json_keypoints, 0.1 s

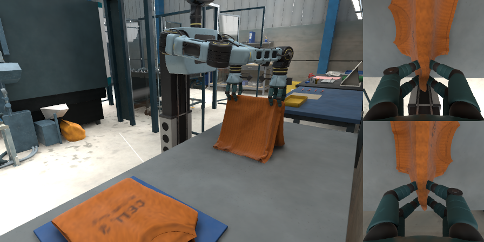R 509 13 245, 0 0 -100, 0 100 0, 2, tips 18 -11 129, 19 7 128, -19 9 129, -19 -8 129. L 293 11 245, 0 -1 -100, 0 -100 1, 2, tips 19 11 128, 19 -8 127, -19 -10 128, -19 9 128. Base. Camera 794 -1022 486, -61 73 -31, 77 64 -2
{"right": {"points": [509.0, 12.9, 365.5, 509.1, 1.5, 245.5, 509.1, 23.7, 245.5], "thumb": [18.2, -11.1, 128.6], "index": [18.6, 7.3, 128.1], "middle": [-18.6, 8.6, 128.7], "ring": [-18.6, -8.0, 128.6]}, "left": {"points": [292.7, 12.0, 365.1, 292.8, 0.1, 245.2, 292.7, 22.3, 245.1], "thumb": [18.8, 10.8, 128.2], "index": [18.6, -7.6, 127.3], "middle": [-18.6, -10.2, 128.3], "ring": [-18.6, 9.4, 128.1]}, "base": [0.0, 0.0, 0.000]}

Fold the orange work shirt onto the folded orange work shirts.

{"right": {"points": [508.2, 12.9, 406.2, 508.1, 2.7, 286.2, 508.1, 22.7, 286.2], "thumb": [18.3, 12.8, 114.7], "index": [18.6, -26.6, 102.3], "middle": [-18.6, -26.8, 101.8], "ring": [-18.6, 27.0, 101.6]}, "left": {"points": [292.8, 11.4, 405.7, 292.6, 1.1, 285.7, 292.5, 21.1, 285.6], "thumb": [18.7, -13.1, 114.3], "index": [18.6, 24.4, 103.3], "middle": [-18.6, 24.8, 102.3], "ring": [-18.6, -25.4, 103.0]}, "base": [-0.2, 0.0, 0.000]}
